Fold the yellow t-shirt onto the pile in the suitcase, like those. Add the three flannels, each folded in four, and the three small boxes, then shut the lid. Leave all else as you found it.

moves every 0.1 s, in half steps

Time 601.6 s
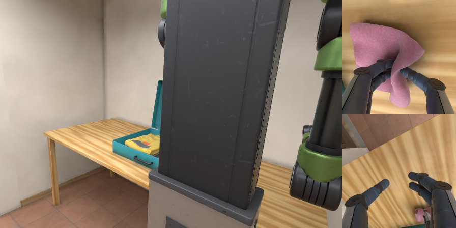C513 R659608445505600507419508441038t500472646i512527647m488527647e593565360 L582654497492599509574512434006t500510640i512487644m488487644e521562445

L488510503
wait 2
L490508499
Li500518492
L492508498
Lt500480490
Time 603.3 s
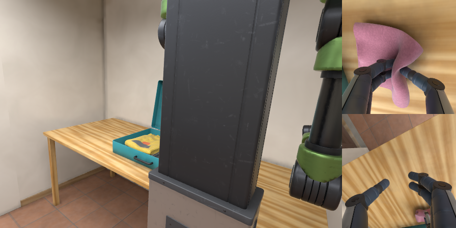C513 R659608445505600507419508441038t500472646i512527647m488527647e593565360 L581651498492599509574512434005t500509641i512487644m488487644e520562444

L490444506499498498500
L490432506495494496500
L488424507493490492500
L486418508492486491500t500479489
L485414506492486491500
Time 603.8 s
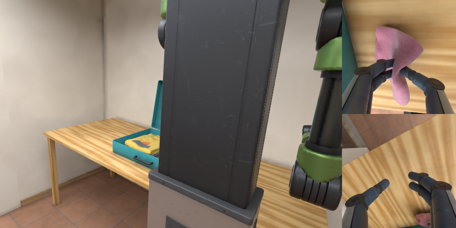C513 R659608445505600507419508441038t500472646i512527647m488527647e593565360 L579639499495600506577508437005t500509641i512487644m488487644e516563441

L483412507492486491500
L481414504492484491500i500520491m500519491
L474422499492478493500m500520491
L469428495494470497500
L462434490494464501500
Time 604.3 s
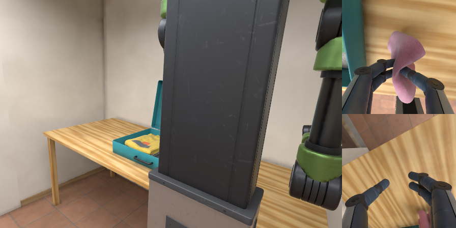C513 R659608445505600507419508441038t500472646i512527647m488527647e593565360 L575623500500600501585500447005t500509641i512487644m488487644e512564437

L460438486495462503500
L456442484494460506500
L455444482494458506500
L453446483494458506500
L453448483496458505500
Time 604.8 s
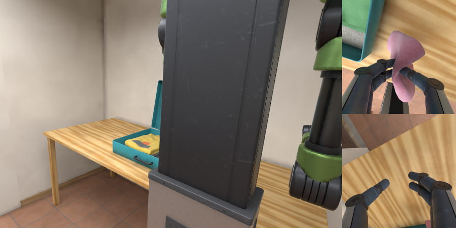C513 R659608445505600507419508441038t500472646i512527647m488527647e593565360 L567611497497600496596501471004t500509641i512488644m488488645e507565431

L449452484497458506500
L447456485495458507500
L442464488496458509500i500520491
L440472489496460509500t500479488
L437480491496460509500
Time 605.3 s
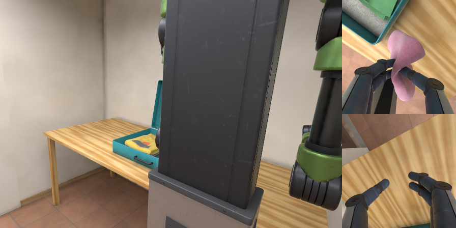C513 R659608445505600507419508441038t500472646i512527647m488527647e593565360 L556603495494600492600506499004t500509641i512488645m488488644e504565424

L435486492497460511500
L430488492495458512500
L430490492495458512500
L430490492495458512500
L431490494497460511500
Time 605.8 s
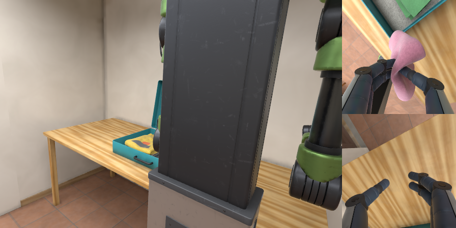C513 R659608445505600507419508441038t500472646i512527647m488527647e593565360 L543601494490599487596513526004t500509641i512488645m488488645e502564418

L431488494497460511500
L431490494497460511500
L430490495497460511500
L429494497497460511500t500479488
L426498504496462514500
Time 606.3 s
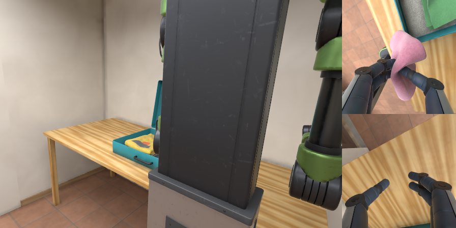C513 R659608445505600507419508441038t500472646i512527647m488527647e593565360 L529599493488598482584520550004t500509641i512488645m488488645e502564413

L424502509496464514500
L422504518497466515500
L422508520497468515500
L423510522497468515500t500479488m500520491
L426510520495470515500
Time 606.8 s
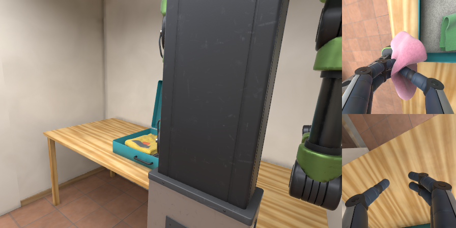C513 R659608445505600507419508441038t500472646i512527647m488527647e593565360 L515600496484596477568528568004t500508641i512488645m488488645e504564414

L434508518496474514500
L444506514497478511500
L461504509
L477502504
hold
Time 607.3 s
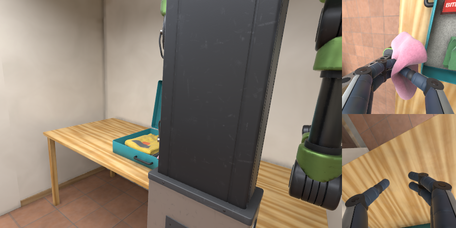C513 R659608445505600507419508441038t500472646i512527647m488527647e593565360 L504601499481594472557533575004t500508641i512488645m488488645e506564418

hold
hold
hold
hold
hold
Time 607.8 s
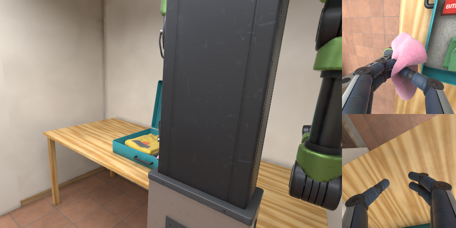C513 R659608445505600507419508441038t500472646i512527647m488527647e593565360 L504602499481594472556534575004t500508641i512488645m488488645e506564418

L499498498500498500500
hold
hold
hold
L498510497
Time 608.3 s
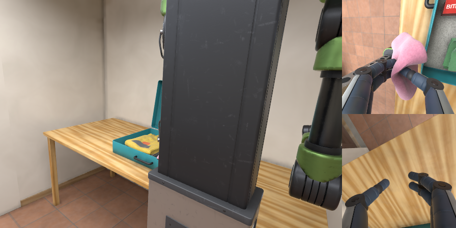C513 R659608445505600507419508441038t500472646i512527647m488527647e593565360 L504601499481594472556534576004t500508641i512488645m488488645e506564418

L496524498499498503500
L495536496498496504500
L496544498498494504500
L497548499496494505500
L500550504496496505500
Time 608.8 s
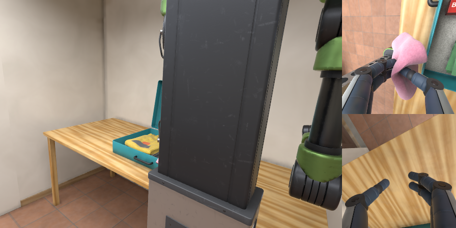C513 R659608445505600507419508441038t500472646i512527647m488527647e593565360 L503608499480593470554536576004t500508641i512488645m488488645e506564417

L505548513496498505500t500479488
L510544522496498505500
L517538529496498505500i500521490
L524530537496498505500
L530524543
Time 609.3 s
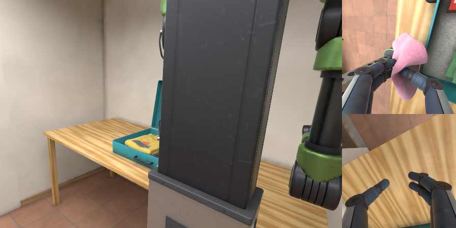C513 R659608445505600507419508441038t500472646i512527647m488527647e593565360 L506617504477591467551541576004t500508641i512487645m488488645e505565423

L533518548497500502500
L535516552497500502500
L536516553497500502500
L536518551497500502500
L535520552497500502500
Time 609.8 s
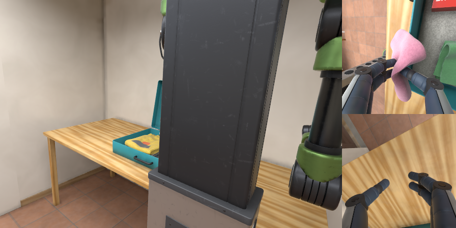C513 R659608445505600507419508441038t500472646i512527647m488527647e593565360 L513621514475590464551544574004t500508641i512487645m488488645e506564435

L534522550497500502500
L534524550
L535524549498500501500
L534524547498498501500
L533522548
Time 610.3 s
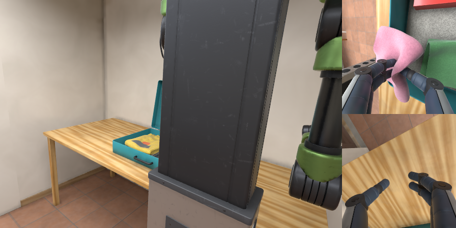C513 R659608445505600507419508441038t500472646i512527647m488527647e593565360 L519626524474589462550546573004t500508641i512487645m488488645e509562447

L532522546
L531522545
L530522543503500501500
L530522543
L529520541
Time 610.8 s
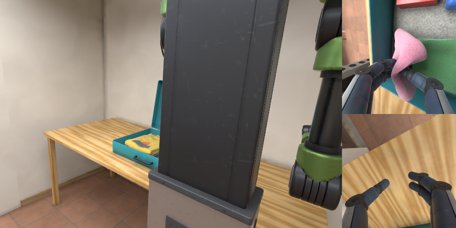C513 R659608445505600507419508441038t500472646i512527647m488527647e593565360 L526630533474589461550547573004t500508641i512487645m488488645e512559458

L528520539503500498500
L526518536
L524516533
L520512526
L514508515
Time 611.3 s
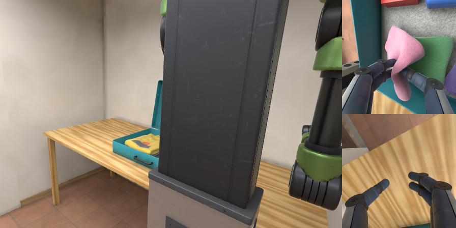C513 R659608445505600507419508441038t500472646i512527647m488527647e593565360 L531634540474589462550546574004t500508641i512487645m488488645e515556467

hold
hold
L502498499502500499500
hold
hold
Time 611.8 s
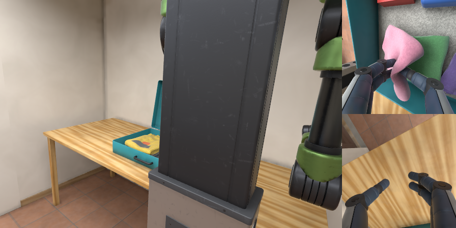C513 R659608445505600507419508441038t500472646i512527647m488527647e593565360 L532635541475589463551545574004t500508641i512487645m488488645e516555468

L503504505
L509510511502500499500
L514516520503500498500
L518518522505500497500
L519522524507498496500
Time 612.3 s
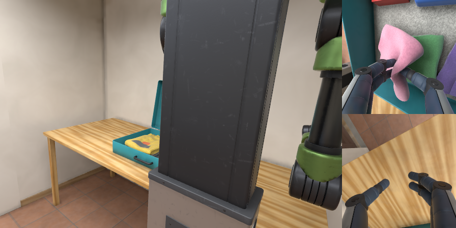C513 R659608445505600507419508441038t500472646i512527647m488527647e593565360 L534637544475590464551544574004t500508641i512487645m488488645e517553471

L520522526509498495500
L519524524510498494500
L519524524510500494500
L517524520512500493500
L516522519514500492500
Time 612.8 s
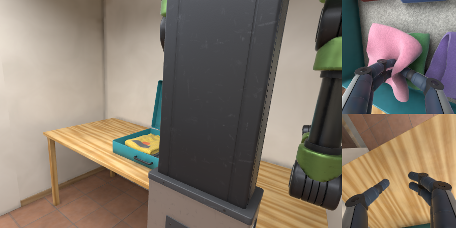C513 R659608445505600507419508441038t500472646i512527647m488527647e593565360 L537642549479593469552537577004t500508641i512487645m488488645e519550476

L513520518515500489500
L511518515515500489500
L507516512513500490500
L507514508512498493500m500520490
L505510504
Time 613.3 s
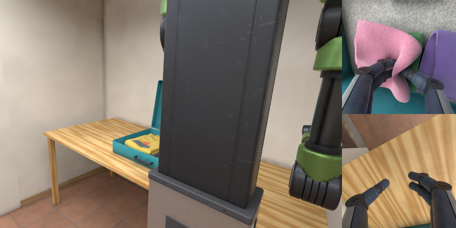C513 R659608445505600507419508441038t500472646i512527647m488527647e593565360 L540646552485596477554527579004t500509641i512488645m488488645e518550476

L504506502505500497500
Lt500478488
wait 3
Lt500481490i500519492m500518492
Lt500492497i500509497m500509497
L499500498t500506503i500498501m500498501
